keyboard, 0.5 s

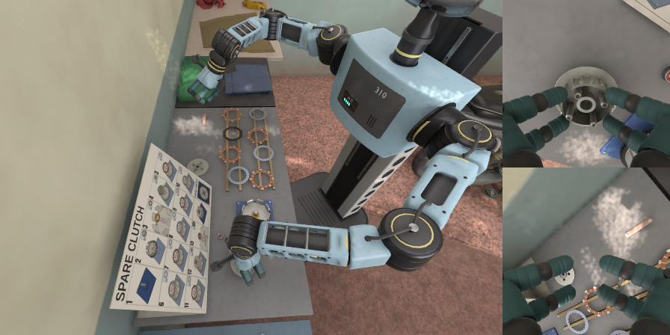R -164 556 690, -46 88 -10, 48 34 81, 24, tips 19 -20 109, 19 20 109, -19 19 109, -19 -19 109. L 4 716 175, 0 100 0, -50 0 87, 35, tips 19 26 111, 19 -26 111, -19 -26 112, -19 26 112. Base. Camera 1450, 3 81 58, 100 -4 0

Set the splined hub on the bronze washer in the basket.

R> x1 L> d18 r51 w72 e3 x15
